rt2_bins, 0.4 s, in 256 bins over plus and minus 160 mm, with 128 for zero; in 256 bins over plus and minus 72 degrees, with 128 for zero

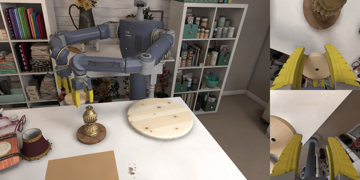R 649 -175 124, 0 -1 -100, -27 -96 1, 78. L 700 20 124, 1 1 -100, 97 -26 1, 61. Camera 1356 701 710, -77 -42 -48, -49 87 4

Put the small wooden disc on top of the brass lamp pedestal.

0 146 165 182 128 128 128 71 146 164 182 128 128 128 117
